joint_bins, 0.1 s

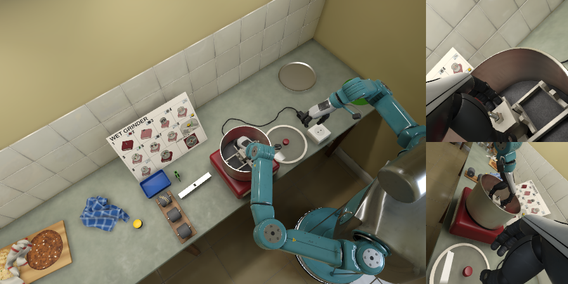R joints 87 40 -43 118 80 -96 24, 471 -131 274, 0 0 -100, 70 71 0, 36, tips 15 22 124, 21 73 126, 4 72 126. L joints 109 32 -91 88 70 -66 46, 637 122 192, 1 0 -100, -97 25 -1, 52, tips 15 -13 125, 22 -80 126, 4 -80 126. Torso joints 232. Base. Camera 376 545 1289, 33 -30 -89, -77 -64 -7

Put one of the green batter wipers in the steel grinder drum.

128 128 128 128 128 128 128 95 128 128 128 128 128 128 128 128 128 128 128 128 128 128 128 128 146 128 128 128 128 128 128 128 128 128 128 128 128 128
